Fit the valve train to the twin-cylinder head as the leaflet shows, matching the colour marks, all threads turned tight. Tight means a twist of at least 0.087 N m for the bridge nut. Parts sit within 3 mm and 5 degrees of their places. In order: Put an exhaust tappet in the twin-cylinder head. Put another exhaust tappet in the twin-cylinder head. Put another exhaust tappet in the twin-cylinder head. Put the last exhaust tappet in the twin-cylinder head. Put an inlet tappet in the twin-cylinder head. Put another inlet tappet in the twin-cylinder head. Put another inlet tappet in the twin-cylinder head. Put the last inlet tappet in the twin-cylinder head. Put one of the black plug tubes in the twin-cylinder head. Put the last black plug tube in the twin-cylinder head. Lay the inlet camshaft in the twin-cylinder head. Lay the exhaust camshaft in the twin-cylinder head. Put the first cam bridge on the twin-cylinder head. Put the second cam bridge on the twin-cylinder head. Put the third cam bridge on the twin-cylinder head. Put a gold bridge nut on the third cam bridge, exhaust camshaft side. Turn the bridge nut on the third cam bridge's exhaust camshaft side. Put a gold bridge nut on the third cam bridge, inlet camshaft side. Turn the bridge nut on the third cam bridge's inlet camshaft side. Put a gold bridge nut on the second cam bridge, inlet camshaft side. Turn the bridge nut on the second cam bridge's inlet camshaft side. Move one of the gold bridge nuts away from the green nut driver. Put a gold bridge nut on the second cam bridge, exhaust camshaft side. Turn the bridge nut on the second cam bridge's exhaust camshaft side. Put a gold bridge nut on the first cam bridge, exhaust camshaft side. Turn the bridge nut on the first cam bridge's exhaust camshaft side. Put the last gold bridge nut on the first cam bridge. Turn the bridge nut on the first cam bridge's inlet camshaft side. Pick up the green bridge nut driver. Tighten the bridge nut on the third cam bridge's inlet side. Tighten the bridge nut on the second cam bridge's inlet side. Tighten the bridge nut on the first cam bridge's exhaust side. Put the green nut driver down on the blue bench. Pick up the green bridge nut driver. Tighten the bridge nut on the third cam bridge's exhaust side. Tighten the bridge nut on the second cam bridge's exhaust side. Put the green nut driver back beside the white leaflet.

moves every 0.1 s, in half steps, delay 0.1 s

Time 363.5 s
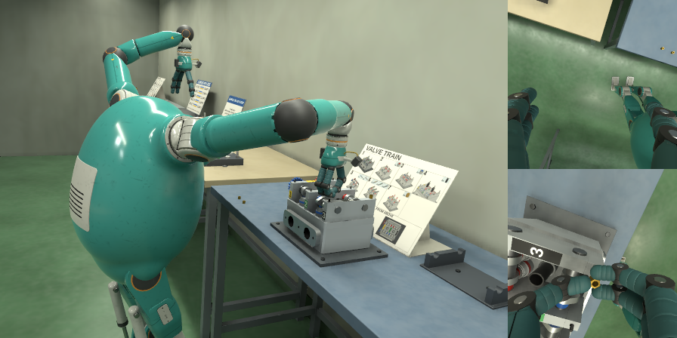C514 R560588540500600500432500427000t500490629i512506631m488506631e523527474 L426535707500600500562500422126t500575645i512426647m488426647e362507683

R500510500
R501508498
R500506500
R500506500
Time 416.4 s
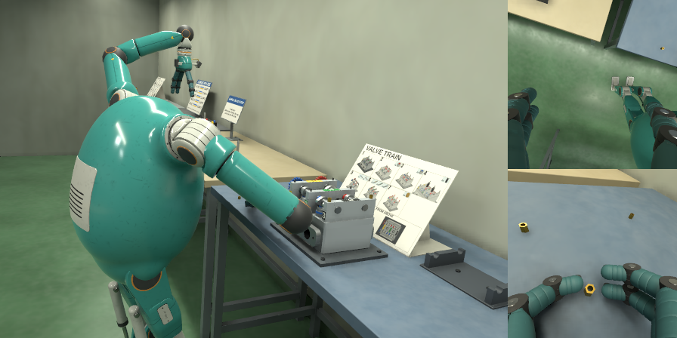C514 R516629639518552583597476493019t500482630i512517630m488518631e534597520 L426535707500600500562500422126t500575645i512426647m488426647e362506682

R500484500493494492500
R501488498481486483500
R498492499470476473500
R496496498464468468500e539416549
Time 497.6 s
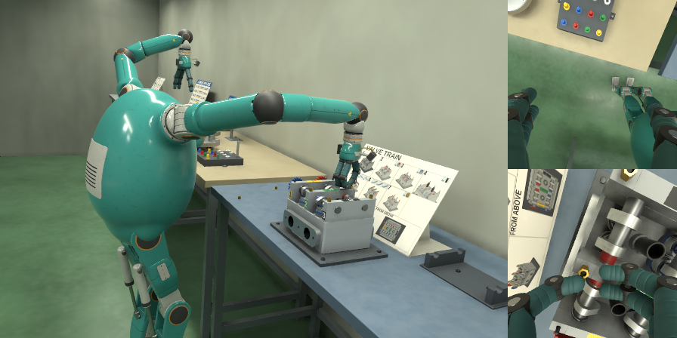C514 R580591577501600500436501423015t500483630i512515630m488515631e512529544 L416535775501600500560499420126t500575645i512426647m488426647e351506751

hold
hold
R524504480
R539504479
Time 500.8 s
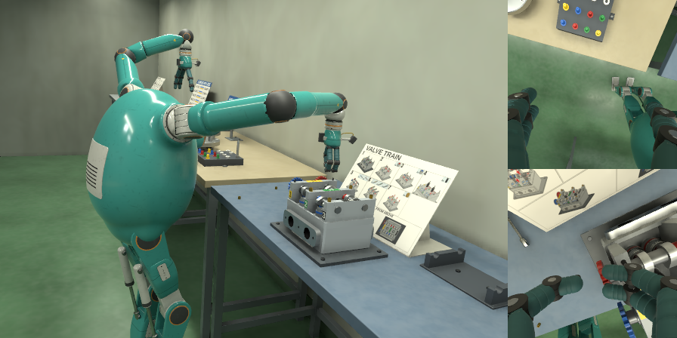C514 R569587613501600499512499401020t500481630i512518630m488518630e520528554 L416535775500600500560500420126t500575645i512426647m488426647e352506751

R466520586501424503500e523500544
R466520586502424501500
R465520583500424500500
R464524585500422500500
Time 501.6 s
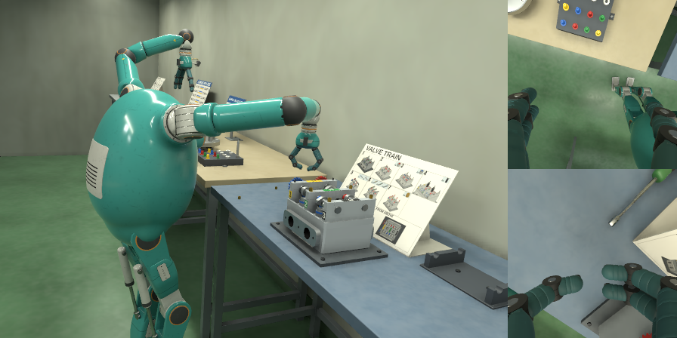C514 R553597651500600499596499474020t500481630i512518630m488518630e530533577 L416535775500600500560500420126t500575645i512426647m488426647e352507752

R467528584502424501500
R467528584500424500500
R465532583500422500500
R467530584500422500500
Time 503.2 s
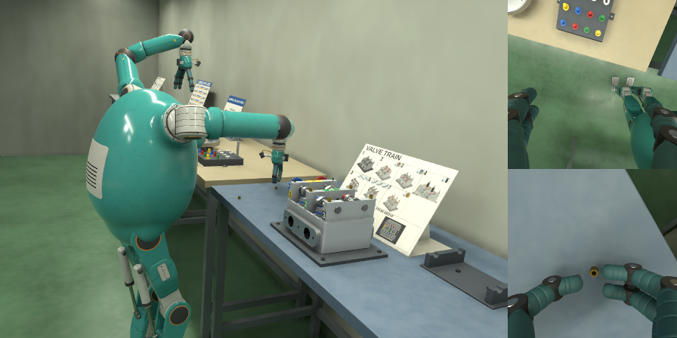C514 R530627705500600500518500598020t500481630i512518630m488518630e525554631 L416535775500600500560500420126t500575645i512426647m488426647e352506752

hold
R499514502
R498530504
R498532504
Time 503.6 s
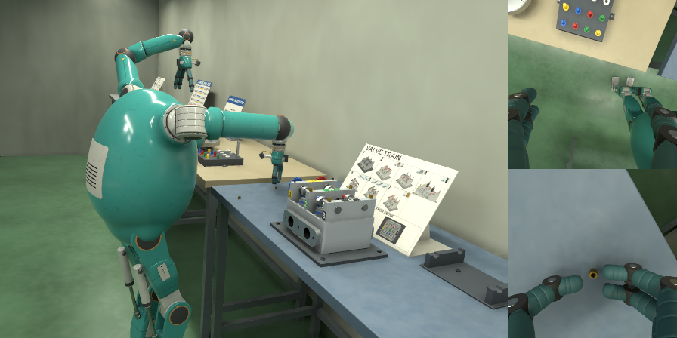C514 R530629705499600500518500598020t500481630i512518630m488518630e524555631 L416535775500600500560500420126t500575645i512426647m488426647e352506752

R502524501501500498500
R501514498
hold
R500500500
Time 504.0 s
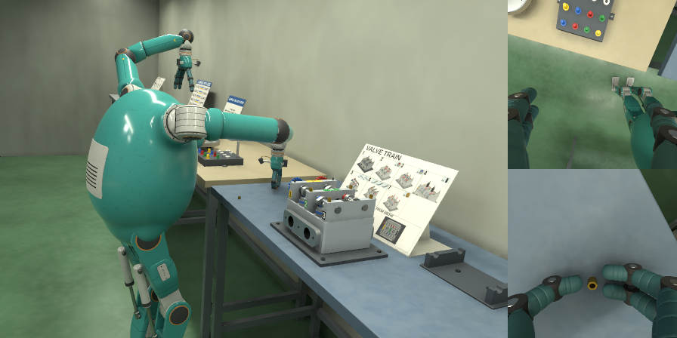C514 R530633705500600500518500598020t500481630i512518630m488518630e524558632 L416535775500600500560500420126t500575645i512426647m488426647e352506752

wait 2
R500504500
R500506500
R500508500
R500508500e498498504
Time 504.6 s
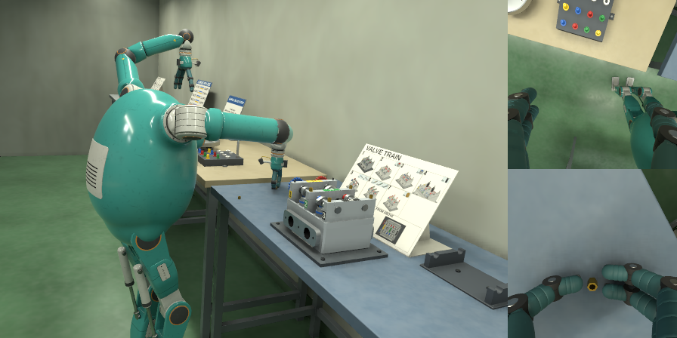C514 R530634705500600500518500598020t500481630i512518630m488518630e524558632 L416535775500600500560500420126t500575645i512426647m488426647e352506752

R500508500
R500500500
hold
Rt500499500
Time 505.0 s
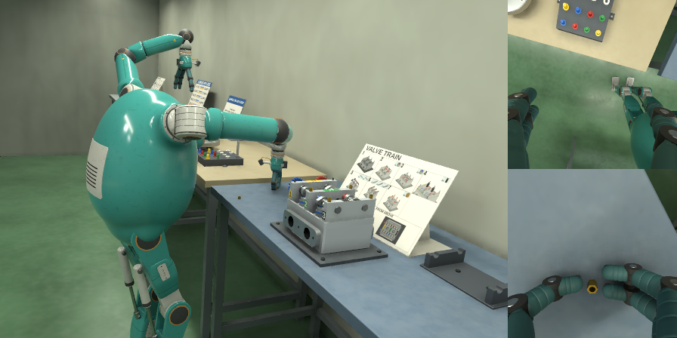C514 R530635705500600500518500598020t500481629i512518630m488518630e523558632 L416535775500600500560500420126t500575645i512426647m488426647e352506751

hold
Ri500500501
hold
Rt500503500i500497500m500497500
Rt500505500i500495500m500496500
R500502500i500495500m500496500
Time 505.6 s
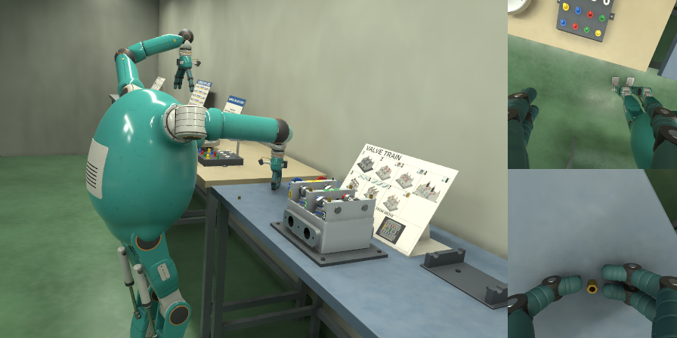C514 R530635705500600500518500598018t500482629i512517631m488517630e523558632 L416535775500600500560500420126t500575645i512426647m488426647e352506752

Rt500504500i500495500m500496500
Ri500495500m500496500
Rt500503500i500495500m500496500
R500502500t500503500i500495500m500496500
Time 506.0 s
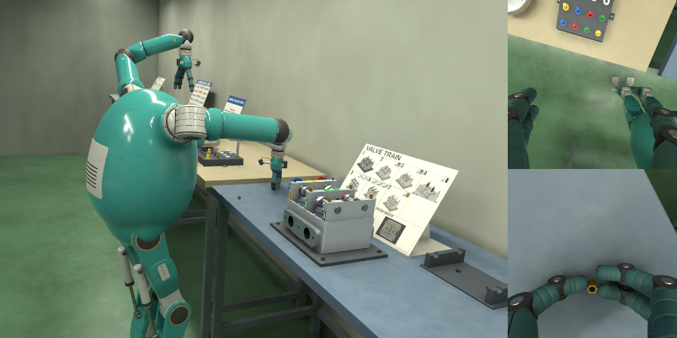C514 R530635705500600500518500598008t500486629i512511630m488512630e523558632 L416535775500600500560500420126t500575645i512426647m488426647e352506752

Rt500503500i500496500m500496500
Rt500499500i500496500m500500501
Rt500500499i500500499m500499500
R500504500t500501499m500498499
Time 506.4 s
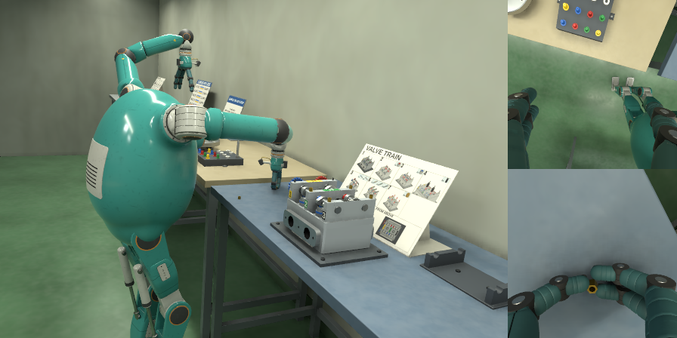C514 R530635705500600500518500598004t500488629i512506630m488510631e523558632 L416535775500600500560500420126t500575645i512426647m488426647e352506751

hold
Rt500503499i500499500
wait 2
R500490500m500497499
R501480498500498500500
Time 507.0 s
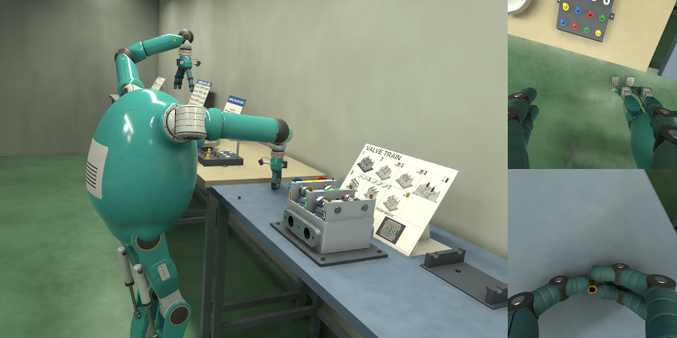C514 R530635705500600500518500598003t500488629i512506629m488510630e523558632 L416535775500600500560500420126t500575645i512426647m488426647e352506751

R505468487500490500500
R510464472500480500500
R519462456500468500500
R523464440499458502500
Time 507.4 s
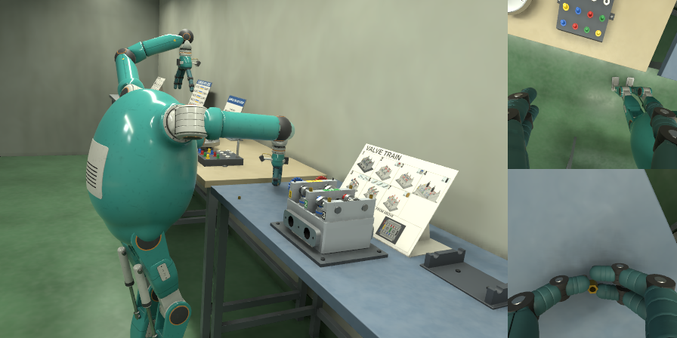C514 R531629702501600501510499599003t500488629i512506629m488511631e526555628 L416535775500600500560500420126t500575645i512426647m488426647e352506752

R528460427499452502500
R531458420499446502500e522466421
R534456414497444501500
R534456414498444499500
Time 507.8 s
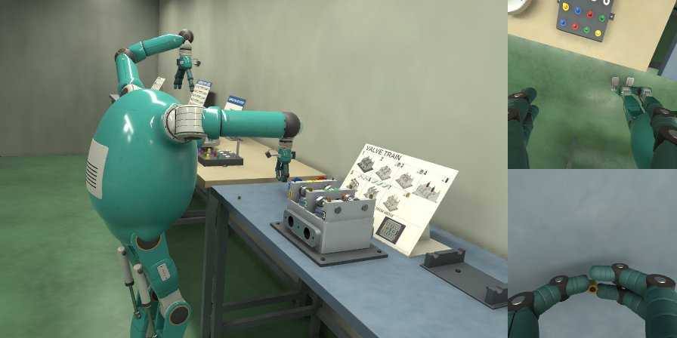C514 R538619685500600501469499595003t500488629i512506629m488511631e532546608 L416535775500600500560500420126t500575645i512426647m488426647e352506751

R534458413500444500500
R534460413499444502500
R534460413497444501500
R534460414497444501500
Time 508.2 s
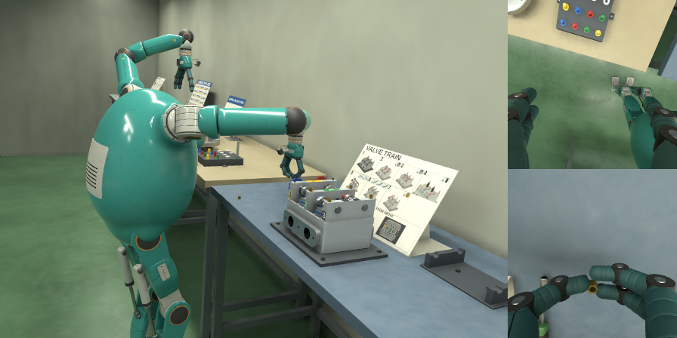C514 R545610668500600501436500577003t500488629i512506629m488511631e533543594 L416535775500600500560500420126t500575645i512426647m488426647e352506751

R534460414500444500500e488472426
R534460413500442500500
R535460411499442502500
R534462413499444502500
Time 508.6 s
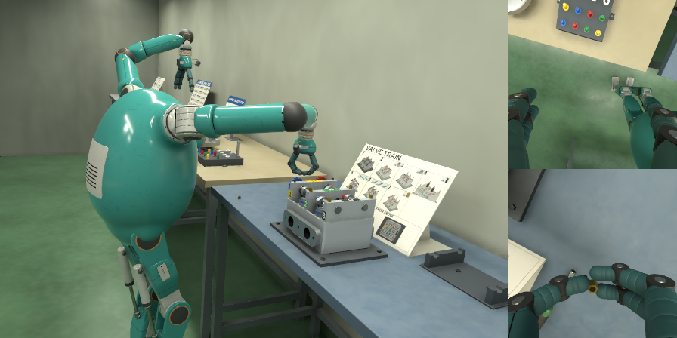C514 R553601649500600500410500543003t500488629i512506629m488511631e531537576 L416535775500600500560500420126t500575645i512426647m488426647e352506752

R534464413498444499500
R534464413498442499500
R535464411500442500500
R535466411500444500500
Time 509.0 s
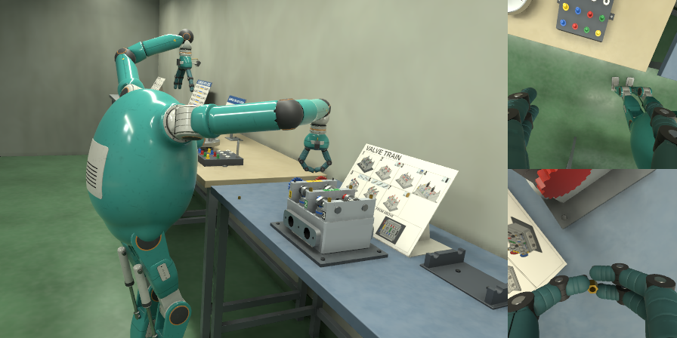C514 R561593629500600500400500501003t500488629i512506629m488511631e525534562 L416535775500600500560500420126t500575645i512426647m488426647e352506752

R536468409500448500500
R534468413500454500500e474484463
R532474418498464499500e477484471
R527484431498474499500
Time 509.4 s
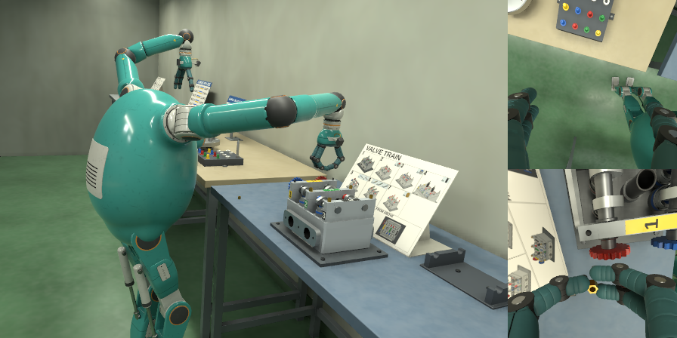C514 R569586609500600501407500463003t500488629i512506629m488511631e519531552 L416535775500600500560500420126t500575645i512426647m488426647e352506752

R519504456
R508518482500496500500
R503516493
hold
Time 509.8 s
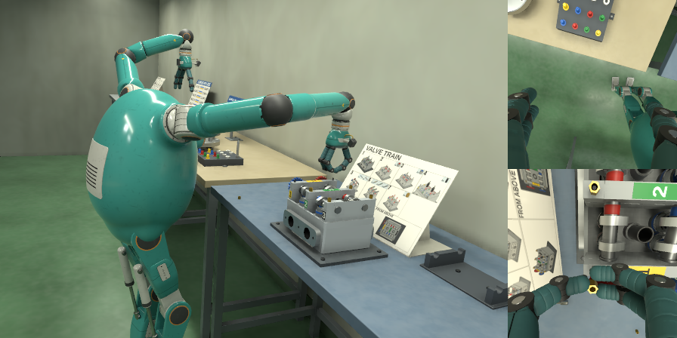C514 R573586599500600500412500452003t500488629i512506629m488511631e517530549 L416535775500600500560500420126t500575645i512426647m488426647e352506751

hold
hold
R499502502
R501506503498500499500
R501510503
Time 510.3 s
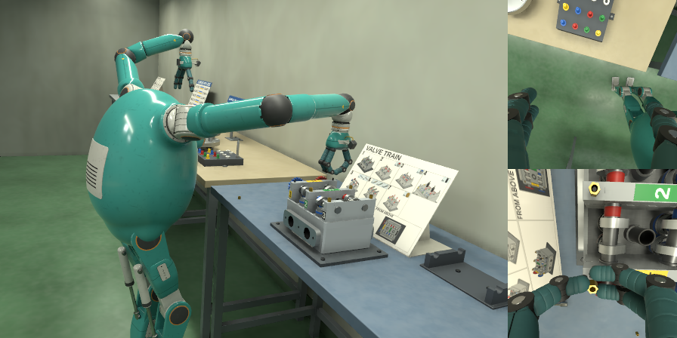C514 R573586599500600500412500452003t500488629i512506629m488511631e517531549 L416535775500600500560500420126t500575645i512426647m488426647e352506751

R499512502
R500512500
R500510500
R502508501t500501500m500496498
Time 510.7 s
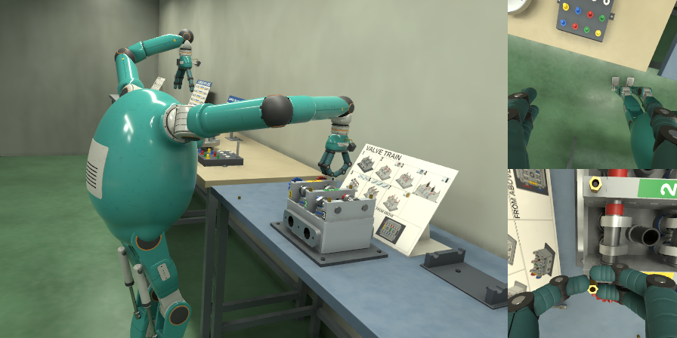C514 R573589599500600499412500452003t500488629i512506629m488511631e517531549 L416535775500600500560500420126t500575645i512426647m488426647e352506751

R500508500
R500506500
R500504500
R500506500
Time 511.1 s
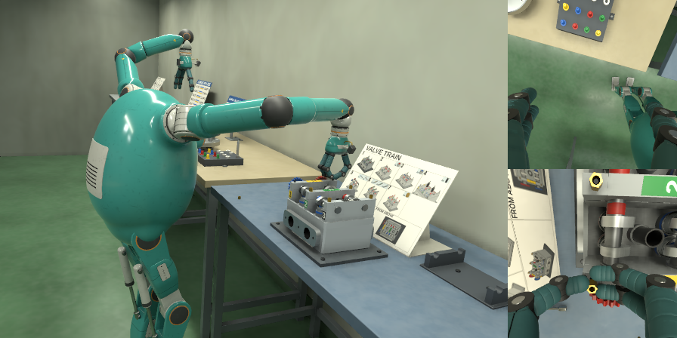C514 R573591599500600499412500452003t500488629i512506629m488510630e517532549 L416535775500600500560500420126t500575645i512426647m488426647e352506751

R500506500
R502506501t500502499
R502506501
R500498500
